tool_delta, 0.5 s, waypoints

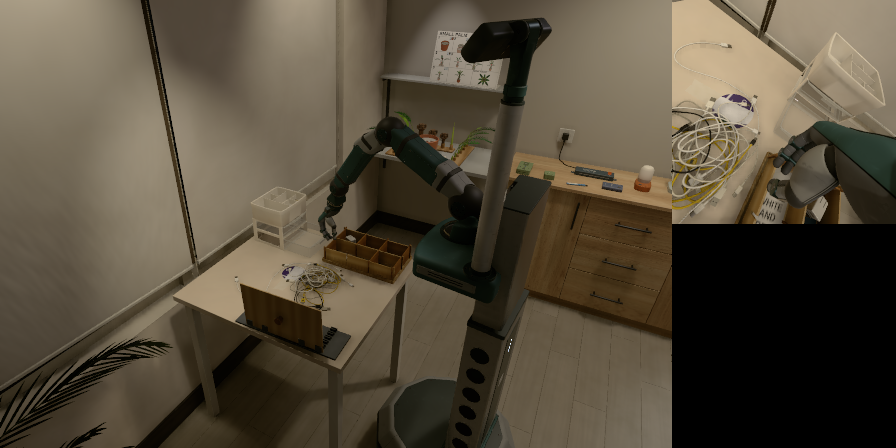R -21 1005 1607, 27 93 -25, -68 37 63, 15, tips 15 32 124, 23 62 125, 7 63 125. Base. Camera 1151, 0 51 86, 100 0 0

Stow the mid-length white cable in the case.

R571486500519494488503t500498500i500501500m500501500 B500500500
